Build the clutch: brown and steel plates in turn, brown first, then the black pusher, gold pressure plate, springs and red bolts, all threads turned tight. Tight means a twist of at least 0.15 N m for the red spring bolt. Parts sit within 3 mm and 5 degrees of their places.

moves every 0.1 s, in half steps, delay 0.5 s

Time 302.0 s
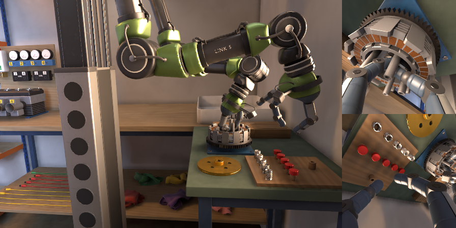C512 R574541409500587550439461569063t500466646i512501642m488590639e481497416 L549561466496588548419525446032t500497640i512487647m488409638e504493508

hold
L500500502502502502500
L501500504500502502500
L501500504500502502500
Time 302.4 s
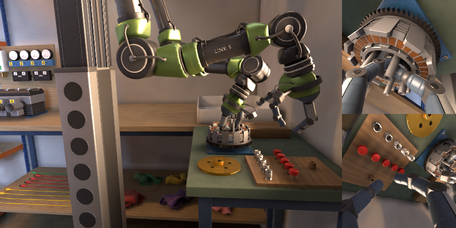C512 R574541409500587550439461569063t500466646i512501642m488590639e481497416 L549561466495587549419525447032t500497640i512487647m488409638e505493507

L501500504500502502500
hold
hold
Lt500507503i500499499
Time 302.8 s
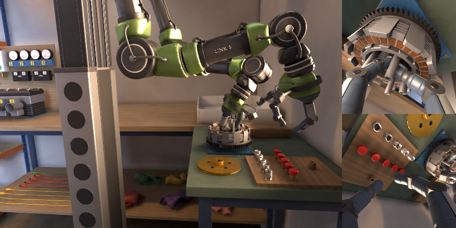C512 R574541409500587550439461569063t500466646i512501642m488590639e481497416 L549561466494586550418524449032t500497640i512487647m488409638e506492506

Lt500508504i500498499
L500500502
Lt500508503i500499500
Lt500505502
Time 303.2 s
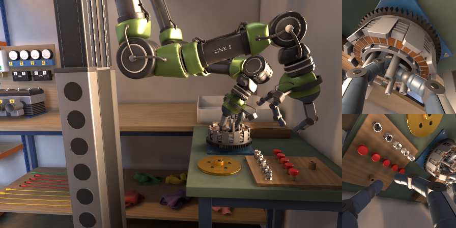C512 R574541409500587550439461569063t500466646i512501642m488590639e481497416 L549561466493586550417523450032t500497640i512488647m488409638e506492505

Lt500503502i500501500
Lt500498501i500502501
Lt500496499i500503500
Lt500494498i500503500
Lt500493496
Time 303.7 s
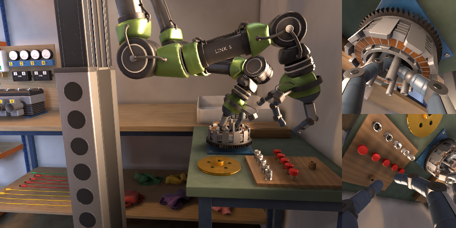C512 R575541409500587550439461569063t500466646i512501642m488590639e481497416 L550561466493586551417523450039t500504644i512486646m488409638e506492505

hold
Li500500499
Lt500498498
hold
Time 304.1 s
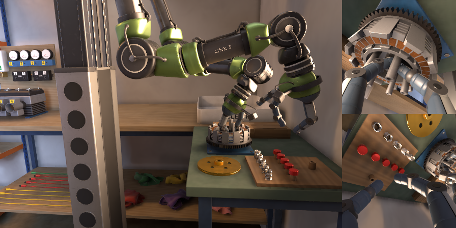C512 R574541409500587550439461569063t500466646i512501642m488590639e481497416 L550561466493586551417523450041t500506645i512487647m488409638e506492505

hold
L500498502500498502500t500506503i500499501
hold
L500498500500498502500t500507503
L498500500498498502500t500505503
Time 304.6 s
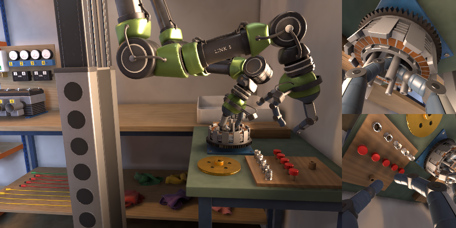C512 R574541409500587550439461569063t500466646i512501642m488590639e481497416 L550561466493586551417523450034t500499641i512488646m488409638e506492505

Lt500502502
Lt500498500i500501499
Lt500495499
Lt500493497
Lt500493496i500502499
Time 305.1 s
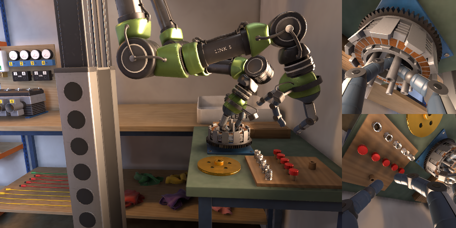C512 R574541409500587550439461569063t500466646i512501642m488590639e481497416 L550561466492586551417522449040t500505644i512487647m488409638e507492505

L496498501500498500500t500496497
Lt500498498i500501500
L498498500498498502500t500501499
L500500500498498502500t500505502i500501501
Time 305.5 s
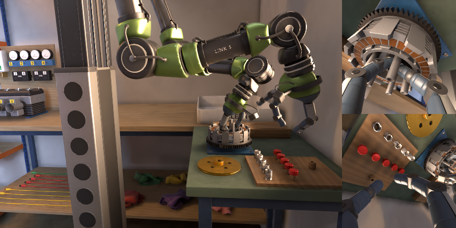C512 R574541409500587549439461569063t500466646i512501642m488590639e481497416 L550561466491586550417521448039t500504645i512487646m488409638e507492505

L500500500498496502500t500507503
Lt500503502i500502500
L498498500498498502500
Lt500498500
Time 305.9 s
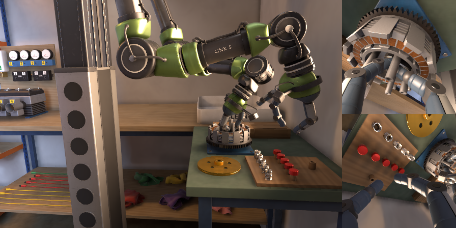C512 R574541409500587550439461569063t500466646i512501642m488590639e481497416 L549561466490586550418521448034t500499642i512487646m488409638e507492505

Lt500498500i500500499
Lt500499500i500499499
Li500499499
L498500500500498500500
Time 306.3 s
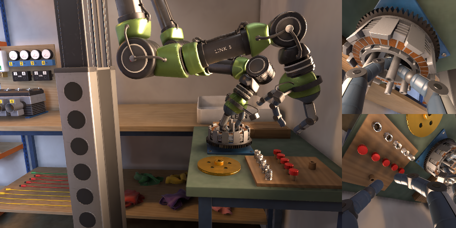C512 R574541409500587549439461569063t500466646i512501642m488590639e481497416 L550561466488586549418520446039t500504643i512487647m488409638e508492505

L498500500500498502500i500501499
L500500500500496502500i500503499
Li500504500
L500498502498498502500i500503500
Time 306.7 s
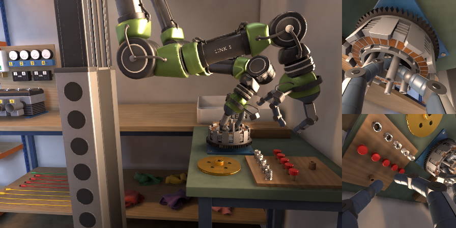C512 R574541409500587549439461569063t500466646i512501642m488590639e481497416 L550561466487586549418519446038t500502643i512486647m488409638e508491505

L498498500498498502500t500501500
L498498500498498502500i500503500
hold
Li500504499
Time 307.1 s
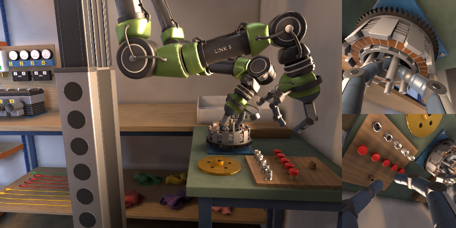C512 R574541409500587549439461569063t500466646i512501642m488590639e481497416 L550561466486586549419518444038t500502643i512485646m488409638e508491505

hold
hold
Lt500506502i500502499
hold
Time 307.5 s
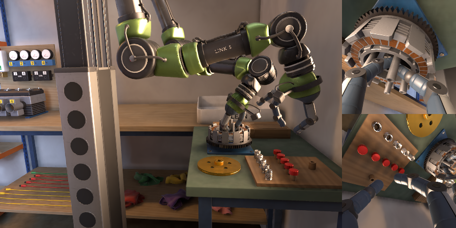C512 R574541409500587550439461569063t500466646i512501642m488590639e481497416 L550560466484586548419517443038t500503643i512486647m488409638e509491505

Lt500506502i500501499
Lt500506502i500500499
Lt500507502
hold
Lt500507502
Lt500508502
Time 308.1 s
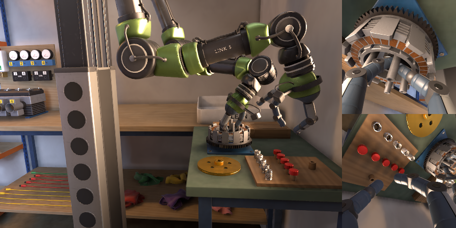C512 R574541409500587549439461569063t500466646i512501642m488590639e481497416 L550560466484586548420517443041t500506644i512487647m488409638e509491505

Lt500508503
Lt500508503
hold
hold
Lt500508502i500502500
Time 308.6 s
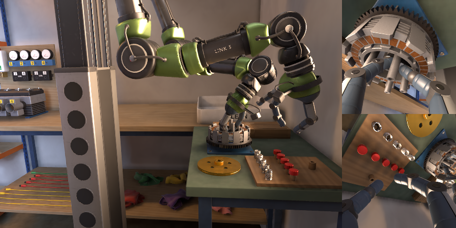C512 R574541409500587549439461569063t500466646i512501642m488590639e481497416 L550560466484586548419517443044t500509645i512487646m488409638e509491505

Li500503500
hold
Li500503500
hold
Lt500507502i500503500
Li500503500
Lt500506502
Li500503500
Li500504499
Li500505498
Li500506497
hold
